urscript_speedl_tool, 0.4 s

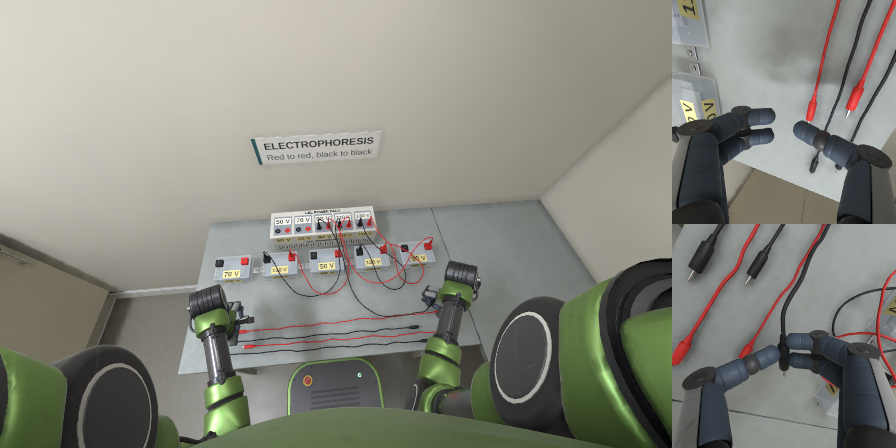R 332 896 252, -28 95 16, -69 -31 65, 6, tips 0 -12 128, 12 10 130, -12 11 131. L -327 886 193, -3 95 32, 10 32 -94, 18, tips 0 18 129, 12 -17 131, -12 -17 131. Base. Camera 1776, 0 84 55, 100 0 0

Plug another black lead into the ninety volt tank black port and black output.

speedl(in_tool([-0.012, 0.055, -0.032, -0.52, 0.10, 0.47]), a=5) # right
rq_move(255) # right
set_thumb([0.000, 0.000, 0.000]) # right
set_index([0.000, 0.000, 0.000]) # right
set_middle([0.000, 0.000, 0.000]) # right
speedl(in_tool([0.000, 0.000, 0.000, 0.00, 0.00, 0.00]), a=5) # left
rq_move(219) # left
set_thumb([0.000, 0.000, 0.000]) # left
set_index([0.000, 0.000, 0.000]) # left
set_middle([0.000, 0.000, 0.000]) # left
set_base([0.000, 0.000, 0.000])
